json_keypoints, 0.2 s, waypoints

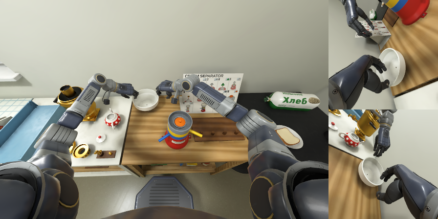R 612 4 212, 30 8 -95, 42 88 21, 39, tips 15 20 124, 23 74 126, 6 74 126, -10 40 66, -21 39 60. L 646 228 163, 39 1 -92, -11 99 -4, 28, tips 16 -27 123, 23 -69 125, 6 -70 124, -10 -40 65, -21 -39 58. Base. Head 0 52. Camera 110 1 713, 61 0 -79, 0 -100 0
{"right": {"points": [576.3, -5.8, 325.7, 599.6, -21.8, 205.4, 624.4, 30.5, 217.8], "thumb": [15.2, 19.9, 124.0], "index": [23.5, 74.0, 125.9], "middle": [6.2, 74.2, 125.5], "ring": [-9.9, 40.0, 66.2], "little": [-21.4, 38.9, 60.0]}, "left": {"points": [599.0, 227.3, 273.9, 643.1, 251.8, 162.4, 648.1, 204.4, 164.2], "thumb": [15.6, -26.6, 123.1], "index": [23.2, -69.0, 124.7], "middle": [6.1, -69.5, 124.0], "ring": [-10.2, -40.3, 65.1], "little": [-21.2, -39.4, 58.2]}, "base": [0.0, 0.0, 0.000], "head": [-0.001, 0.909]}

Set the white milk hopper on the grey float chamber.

{"right": {"points": [598.7, 16.4, 302.6, 641.0, -7.8, 188.9, 655.2, 49.9, 197.8], "thumb": [15.3, 19.2, 124.1], "index": [23.4, 74.4, 126.1], "middle": [6.2, 74.4, 125.9], "ring": [-10.1, 40.0, 66.5], "little": [-21.0, 38.9, 60.4]}, "left": {"points": [620.1, 238.0, 247.9, 682.1, 269.9, 145.7, 684.8, 209.9, 146.2], "thumb": [15.2, -19.1, 124.2], "index": [23.8, -74.3, 125.3], "middle": [6.6, -74.4, 125.0], "ring": [-9.2, -40.2, 65.9], "little": [-21.0, -39.0, 60.0]}, "base": [-0.1, -0.2, 0.000], "head": [0.002, 0.908]}
